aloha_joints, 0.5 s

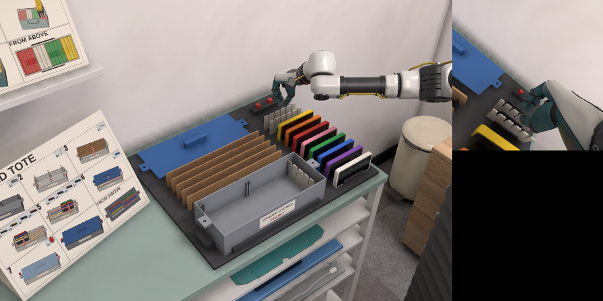R joints 5 48 76 14 -56 54, 431 -652 117, 6 -8 -99, 60 -80 10, 10, tips 15 34 125, 24 59 125, 6 59 125, -10 40 66, -22 39 60. Torso joints 435. Base. Camera 692 678 1106, -4 -74 -67, -100 7 -1
[0.090, 0.846, 1.323, 0.252, -0.978, 0.949, 0.10, 0.015, 0.034, 0.125, 0.024, 0.059, 0.125, 0.006, 0.059, 0.125, -0.010, 0.040, 0.066, -0.022, 0.039, 0.060, 0.435, 0.000, 0.000, 0.000]

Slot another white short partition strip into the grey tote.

[0.200, 0.764, 1.138, 0.143, -0.939, 0.963, 0.09, 0.015, 0.034, 0.125, 0.024, 0.059, 0.125, 0.006, 0.059, 0.125, -0.010, 0.040, 0.066, -0.021, 0.039, 0.059, 0.435, 0.000, 0.000, 0.000]
